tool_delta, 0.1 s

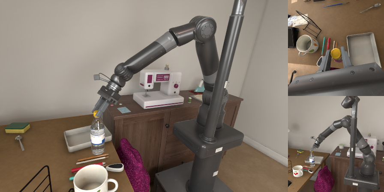R -191 303 625, -47 78 -41, -66 0 75, 30. Camera 516, 2 32 95, 100 -7 0

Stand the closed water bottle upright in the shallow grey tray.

R502499497500500500470
